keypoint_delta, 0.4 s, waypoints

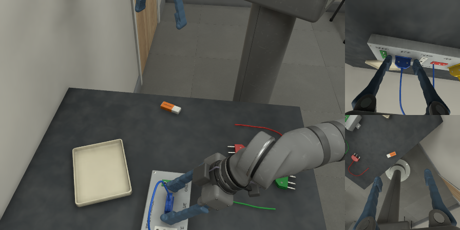R -33 417 741, 0 100 0, -79 0 61, 124. L -2 636 323, -64 77 8, -12 0 -99, 62. Camera 693, 0 74 68, 100 0 0

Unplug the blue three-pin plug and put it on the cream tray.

R500500500 L498498499504501529497501472
